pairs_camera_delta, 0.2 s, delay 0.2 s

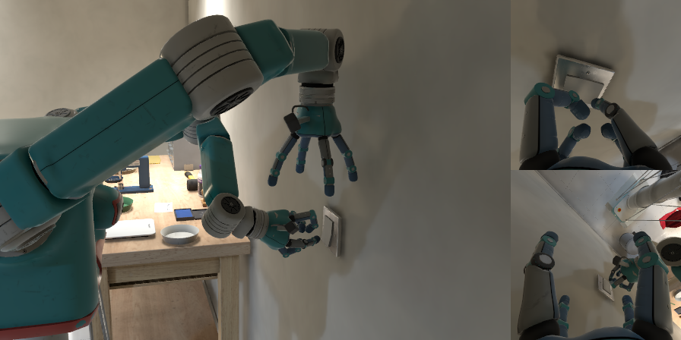R 100 13 873, -1 97 25, -24 -24 94, 126, tips 0 -73 123, 72 0 123, 0 72 123, -72 0 123. L 125 145 1081, 88 26 39, 16 61 -77, 6, tips 0 0 123, 19 0 91, 0 -19 91, -19 0 91. Camera 1585, 1 -97 -25

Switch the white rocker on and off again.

R: position x=+0 y=+0 z=+0 rotation rx=+0.0 ry=+0.0 rz=-0.1 | L: position x=+15 y=-1 z=+3 rotation rx=+0.0 ry=+0.1 rz=+0.0 thumb thumb_x=+0 thumb_y=+0 thumb_z=+0 index index_x=+0 index_y=+0 index_z=+1 middle middle_x=+0 middle_y=+0 middle_z=+0 ring ring_x=+0 ring_y=+0 ring_z=+1
